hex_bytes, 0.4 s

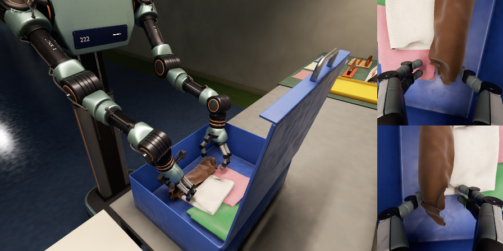R -30 599 527, 26 95 16, 79 -12 -60, 70, tips 0 -44 145, 12 43 146, -12 43 146. L 103 599 675, -5 96 -26, -79 12 60, 70, tips 0 44 145, 12 -43 146, -12 -43 147. Base. Camera 1458, 0 54 84, 100 0 0

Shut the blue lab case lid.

7F480E7C38008008007198008008008008008008008008007EA7E97C1800800800714800800800800800800800800800800800800
